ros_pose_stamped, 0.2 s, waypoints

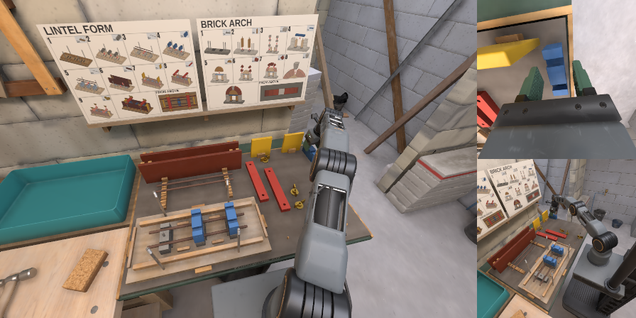R 644 -341 80, 26 1 -97, 6 -100 0, 52. Base. Head -12 44. Camera 21 149 677, 70 -15 -69, -21 -98 0
pose: {position: {x: 0.6441, y: -0.3405, z: 0.0799}, orientation: {x: -0.991, y: -0.027, z: -0.132, w: 0.004}}
gripper: {position: 0.0516}
base: {forward: 0.0000, left: 0.0000, turn_left: 0.000}
head: {pan: -0.209, tilt: 0.767}

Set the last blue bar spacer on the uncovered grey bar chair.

pose: {position: {x: 0.6441, y: -0.3406, z: 0.0628}, orientation: {x: -0.991, y: -0.028, z: -0.131, w: 0.004}}
